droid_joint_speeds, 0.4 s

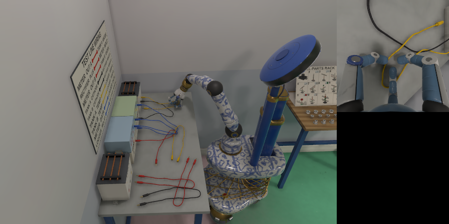R joints 5 23 -58 102 55 64 -33, 454 -309 19, 51 8 -86, 56 -78 26, 23, tips 0 -20 132, 16 9 133, -17 10 133. Torso joints 288. Base. Camera 474 1165 1134, 1 -78 -63, -100 1 -3

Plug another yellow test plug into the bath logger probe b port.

[-0.01, -0.02, -0.01, -0.03, -0.03, 0.02, 0.03, 0.84, 0.000, 0.000, 0.000, 0.000, 0.000, 0.000, 0.000, 0.000, 0.000, 0.000, 0.000, 0.000, 0.000]
